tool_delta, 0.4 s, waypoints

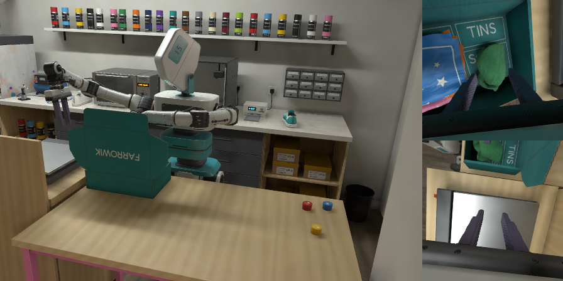R -690 465 1588, 14 99 -4, -26 0 -97, 40. L -414 648 1565, -33 94 9, -90 -34 29, 71. Base. Camera 747, 1 32 95, 100 -4 0

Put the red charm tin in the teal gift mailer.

R500500500 L498446420508500500500 B500500500
